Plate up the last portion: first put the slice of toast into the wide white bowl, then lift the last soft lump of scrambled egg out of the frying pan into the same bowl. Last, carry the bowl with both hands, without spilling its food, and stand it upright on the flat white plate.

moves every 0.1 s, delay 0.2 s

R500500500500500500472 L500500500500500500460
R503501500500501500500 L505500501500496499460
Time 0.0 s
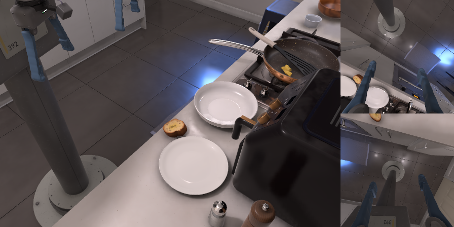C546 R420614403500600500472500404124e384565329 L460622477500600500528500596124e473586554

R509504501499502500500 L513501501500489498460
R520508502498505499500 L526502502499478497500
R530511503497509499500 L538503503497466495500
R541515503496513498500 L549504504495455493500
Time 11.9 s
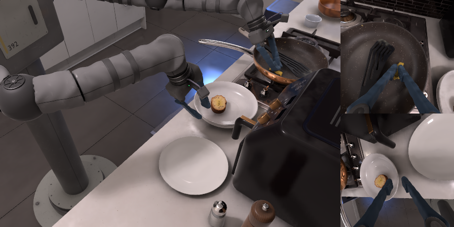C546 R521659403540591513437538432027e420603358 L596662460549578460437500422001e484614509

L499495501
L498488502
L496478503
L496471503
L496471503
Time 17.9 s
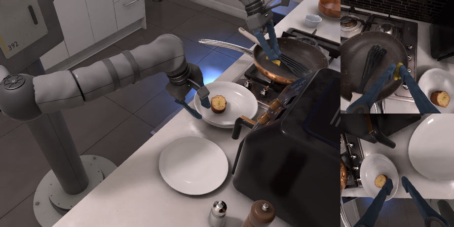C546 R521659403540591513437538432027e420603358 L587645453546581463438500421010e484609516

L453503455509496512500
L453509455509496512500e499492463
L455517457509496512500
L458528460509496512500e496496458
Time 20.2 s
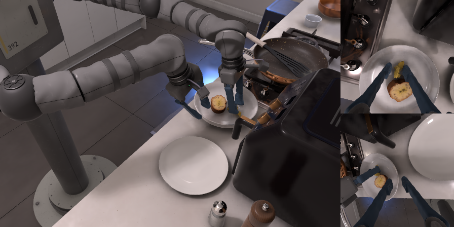C546 R521659403540591513437538432027e420603358 L553672421521597487447500415034e482612490

L500473550485495514500
L505487559484494516500
L508496559484495516500
L507501549487496513500
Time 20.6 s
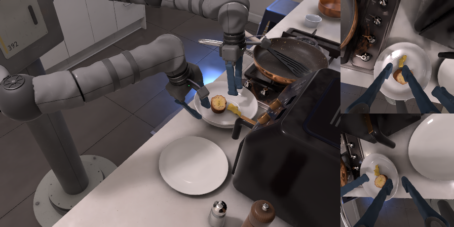C546 R521659403540591513437538432027e420603358 L551660428514597479450489414029e484608504

L506501536491497510500
L503501520
L501500509498499503500
hold
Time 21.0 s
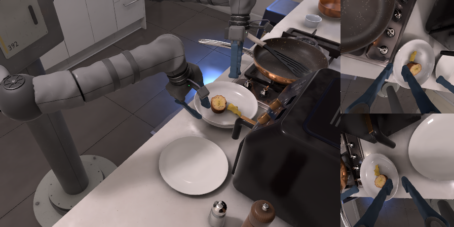C546 R521659403540591513437538432027e420603358 L554659448499593462460465416027e484610517

hold
hold
R503508501 L500508497
R506516502 L499517493
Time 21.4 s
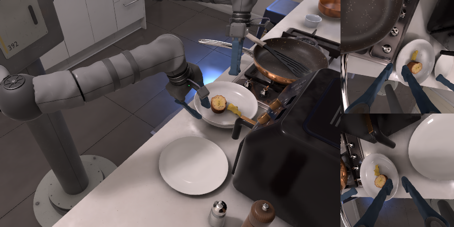C546 R521659403540591513437538432027e420603358 L554659450497592460461462416027e484610518

R510526503 L498526488
R513530503 L498530486
R512528503 L499527487
R509522503 L499523490
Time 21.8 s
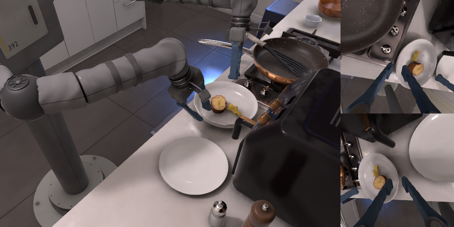C546 R523663404540591513437538432027e421605360 L554663449497592460461462416027e484612516

R505514501 L500513495
L499506497
L500502499
R500500500500500500473 L500501499500500500473
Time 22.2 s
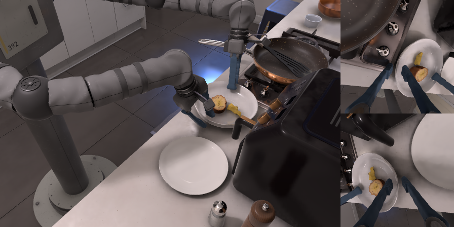C546 R526671405540591513437538432027e422609365 L553671445497592460461462416027e484616513

L500500500
hold
hold
hold
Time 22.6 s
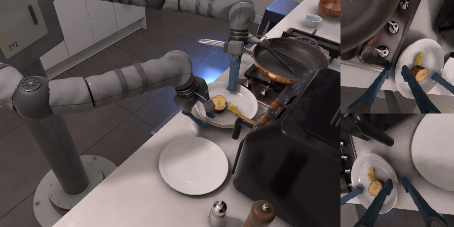C546 R526672405540591513437538432022e422610365 L553672445497592460461462416027e484616513

hold
hold
hold
R498493499 L498493502500502499500e500502504
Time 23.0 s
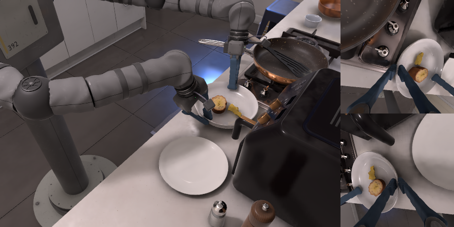C546 R526672405540591513437538432003e423610365 L553671444497592460462462415004e484616513

R495486500 L495486503
R486476499 L486477502
R476471495 L475472499
R463475487 L463476491
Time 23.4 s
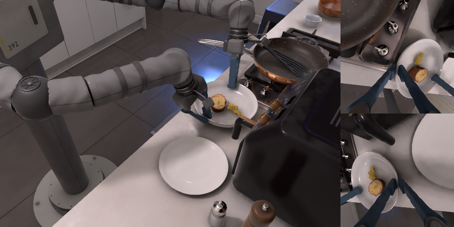C546 R525669406540591513437538432003e422609364 L552669445497592461463462415004e483616514

R454483479 L454483483
R451490471 L450491474
R452494464e462500451 L451495468
R455496459 L455497462
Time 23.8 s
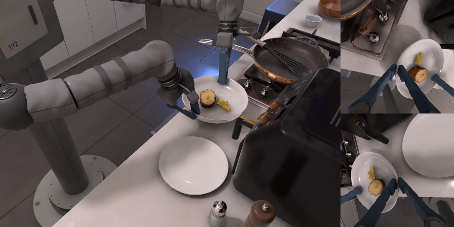C546 R513662402541590513437538432003e416605353 L540662441498592460463463415004e483617522

R458498455 L458499458
R462499452 L462499455
R465499449 L465499452
R472499446 L472500449
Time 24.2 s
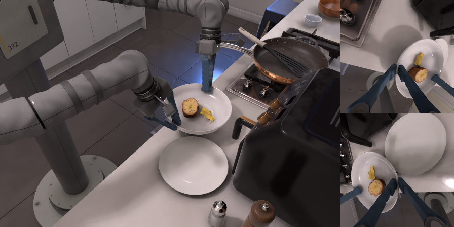C546 R499662389541590513437538432003e403605337 L526661428497592460463462415004e482620522

R480500443 L480501446
R490501441 L489502444e499500448
R498503439 L498503443
R505505441 L505506445
